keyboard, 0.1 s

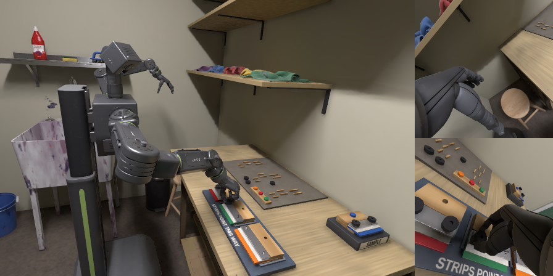R 117 502 756, 0 100 0, 100 0 10, 11, tips 10 22 105, 15 54 106, 6 38 59, -8 35 52, -19 34 47. L -276 187 1529, 0 100 0, -92 0 -40, 81, tips 13 10 103, 18 -89 104, 3 -90 105, -11 -90 102, -24 -88 86. Base. Camera 559, 2 31 95, 100 -6 0

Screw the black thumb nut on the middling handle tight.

R> x11 thumb -3 -15 3 index -2 16 5
